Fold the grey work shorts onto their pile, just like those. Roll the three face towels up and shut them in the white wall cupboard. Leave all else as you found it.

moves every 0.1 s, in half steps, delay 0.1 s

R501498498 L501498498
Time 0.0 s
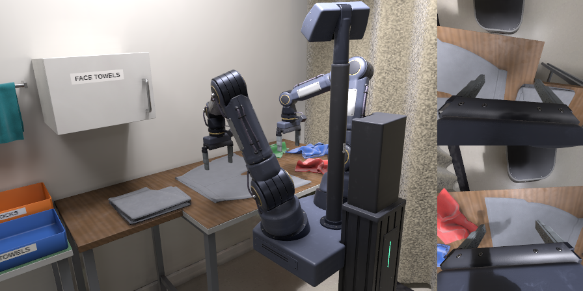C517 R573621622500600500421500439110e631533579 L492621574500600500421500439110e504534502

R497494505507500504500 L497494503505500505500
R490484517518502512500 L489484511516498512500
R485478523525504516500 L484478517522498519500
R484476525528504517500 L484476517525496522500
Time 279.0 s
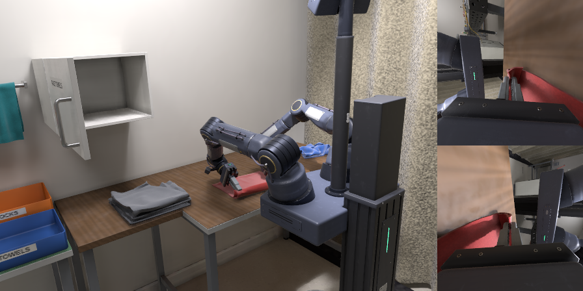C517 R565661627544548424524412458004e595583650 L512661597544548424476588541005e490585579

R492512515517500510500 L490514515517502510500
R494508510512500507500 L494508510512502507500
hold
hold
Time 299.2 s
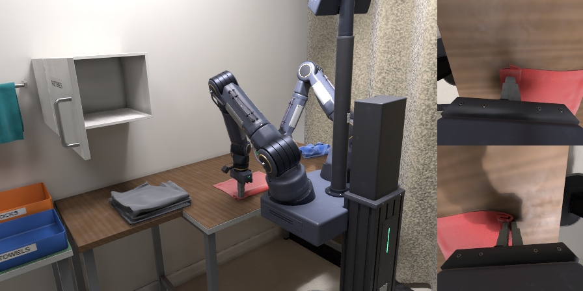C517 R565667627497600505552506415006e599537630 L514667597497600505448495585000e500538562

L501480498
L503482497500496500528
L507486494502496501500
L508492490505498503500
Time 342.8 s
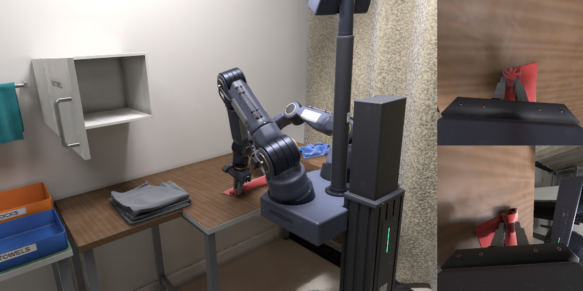C517 R555663643545564437537423448021e587585646 L510666604488598517443480580017e509536567

R491494513508500506496
R482488526515500510500
R482482524521500515503
R489480513523500517500
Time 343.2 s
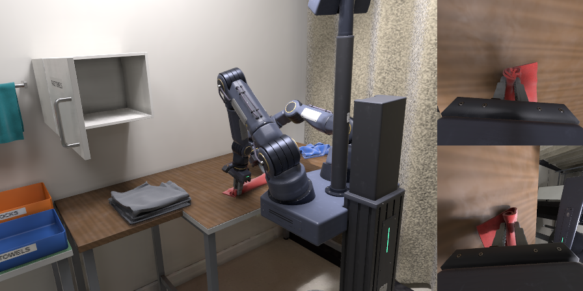C517 R552662647541572443542430442018e588581646 L510666604489598517443480580017e509536567

R497474505528500519500
R500470500530500521500
R501472498530500521500 L499502496
R503478497529500521517
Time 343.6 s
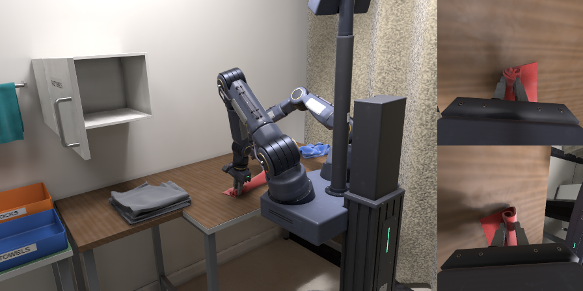C517 R552657648529587460550450429021e596564646 L510666604489598517443480580017e509536567

R505486495529500521500 L499504498498500501497
R506494492529500521500e540446487
R509500487530500521500e537448484 L499502498500500500500
R512500484530500519500
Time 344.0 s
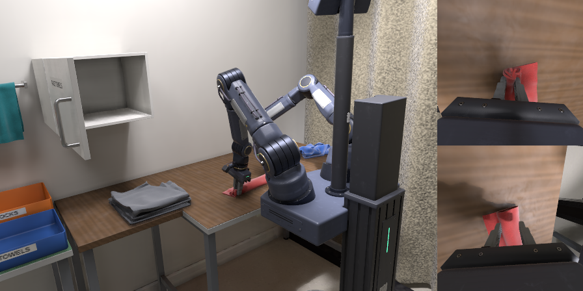C517 R553655647515597479556474421038e605551643 L510666604488598516443480580017e508536567

R515498479530500521500
R518500474529500521500 L501504498500500500497
R521500470529500521500
R519498470528500519500
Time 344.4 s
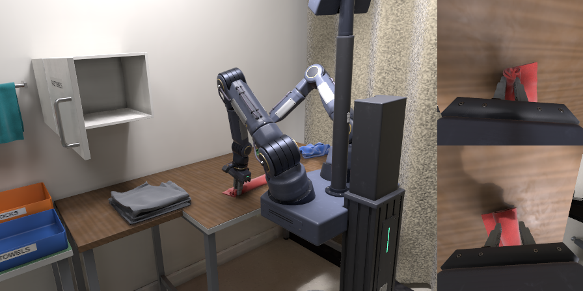C517 R556656642500600500558500419038e609539636 L510666604488598517443480580017e509536567

R513496478518500512500
hold
L499504498
hold
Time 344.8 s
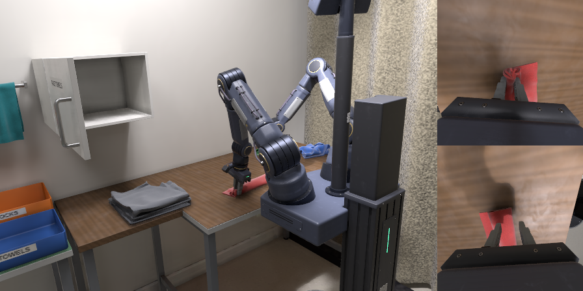C517 R558655639495600508558509419038e609535632 L510666604488598517443480580017e509536567

R500500500
R492504508501498502500
R484510519501494502500
R481514522501494502500
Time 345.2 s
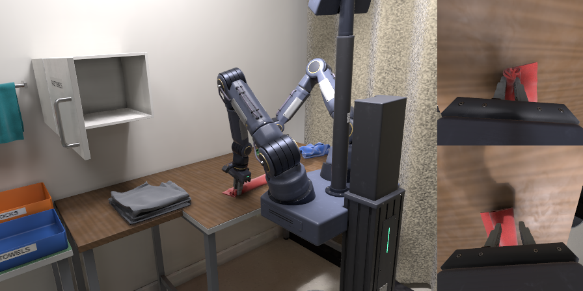C517 R556656641494600508559509420038e608536633 L510666604488598517443480580017e509536567

R484516519501494502500
R489518511
R492520508502496501500
R495522505
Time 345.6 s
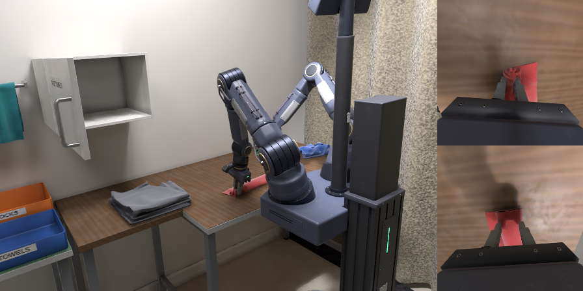C517 R554660644493599508562510422038e606540635 L510666604488598517443480580017e509536567

R499524502
R500526500500500500500
R499526498500500500497
R500518500
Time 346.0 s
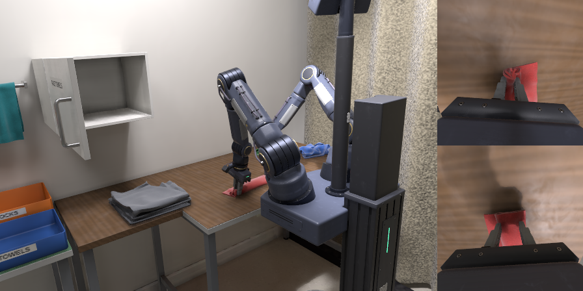C517 R553666645493599508562511423038e603543637 L510666604488598517443480580017e509536567

R502508499
R502502499
R502502499502500499497
R502502499502500501500
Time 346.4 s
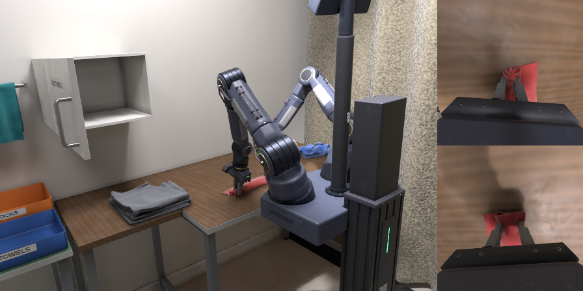C517 R553666645493599509562511423033e602544637 L510666604489598517443480580017e509536567

R502502499502500501497
hold
R501500498501500502497
R503500497502500501500
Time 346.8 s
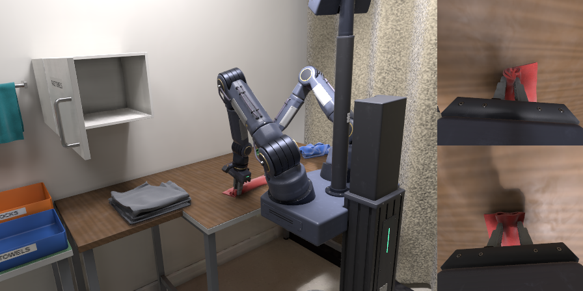C517 R553666645491599510562513423029e602543636 L510666604489598517443480580017e509536567

R504500499502500501497
R502500499
R502500499500500500497
hold
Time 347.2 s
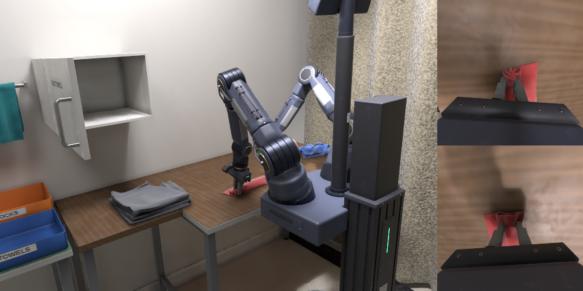C517 R553666645491599510562514423026e601543636 L510666604489598517443480580017e509536567

R502500499500500500497
hold
R502502499500500500497
hold
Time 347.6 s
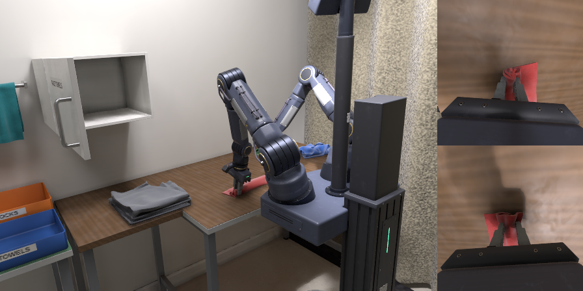C517 R553666645490599510562514423023e602543636 L510666604489598517443480580017e509536567

R502502499500502500497
hold
R501500498502500499497
hold
R502502499499500498497
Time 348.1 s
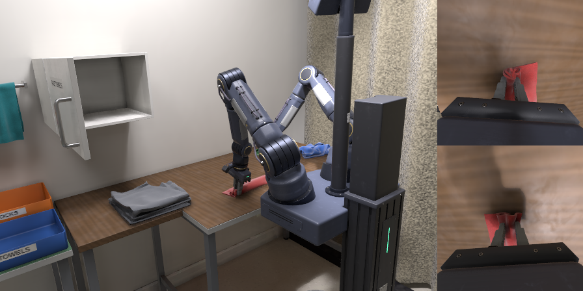C517 R553666645490599511562515423020e601542635 L510666604489598517443480580017e509536567

R502502499
R502502499500500500497
hold
R501500498500500500497
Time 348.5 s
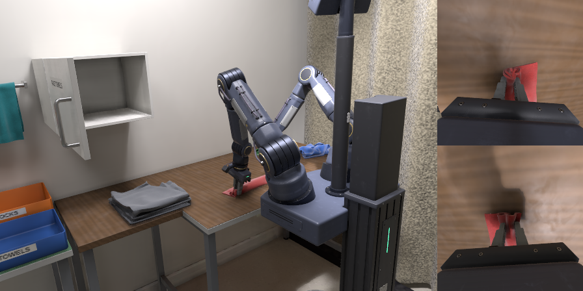C517 R553666645491599511562514423019e601542636 L510666604489598517443480580017e509536567

hold
R502502499500502500497
hold
R501502498500500500497
R503500497499500498500 L499502498498498499500
